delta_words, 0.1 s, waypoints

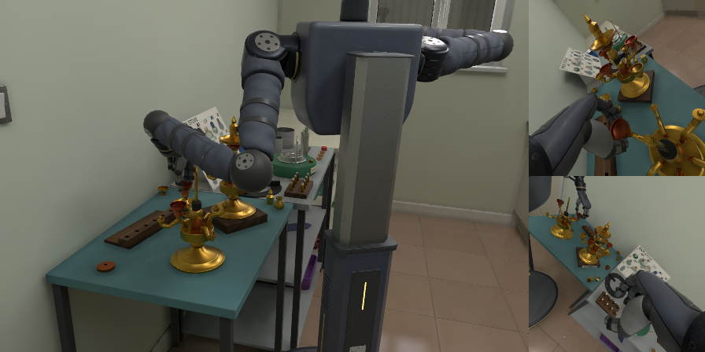R 328 226 1536, 0 100 0, -100 0 7, 25, tips 15 19 124, 15 74 125, 6 44 74, -10 40 66, -21 40 59. L -218 447 1195, 3 100 -1, -21 0 -98, 35, tips 15 -21 124, 23 -71 125, 6 -71 125, -10 -43 56, -22 -42 51. Base. Camera 656, 1 33 94, 100 -3 0

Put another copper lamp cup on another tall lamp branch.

R right 0 close 1t500500500i500500500m500500499r500500500l500500500 L right 1 down 2 close 14t500488498i499507499m500506498r500500500l501501501
